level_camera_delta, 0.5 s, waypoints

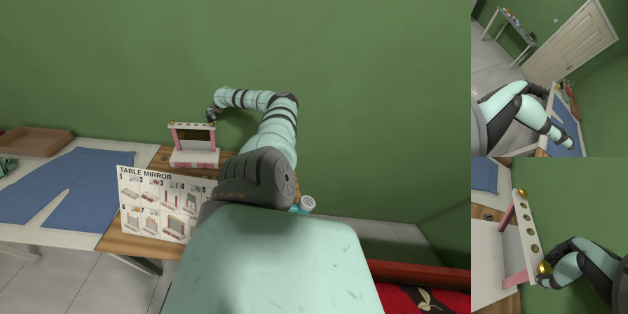R -102 467 715, 0 100 0, -61 0 79, 26, tips 13 20 104, 18 59 106, 3 58 105. L -405 357 -122, -32 -1 95, 91 -29 31, 81, tips 13 10 103, 18 -89 104, 3 -89 105. Base. Head -80 45. Camera 720, 3 71 71, 100 -5 0

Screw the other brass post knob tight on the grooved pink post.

R499501500499560500479t502519494i499487496m501494498 L500500500500500500500 B500500500 E500500
